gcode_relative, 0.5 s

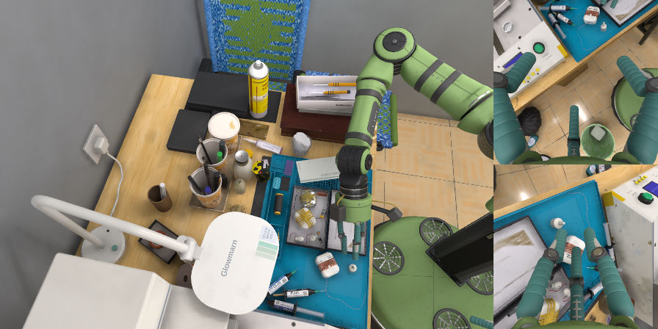R 399 -242 85, 39 61 -68, 35 59 73, 26. L 417 11 220, 28 -72 -63, -88 -45 13, 102. Camera 712 -207 949, -25 -39 -88, -81 59 -3

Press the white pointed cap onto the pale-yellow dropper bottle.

T1 G91 G1 X-1.3 Y4.2 Z-2.2 A0.6 B0.1 C0.6 S26.4
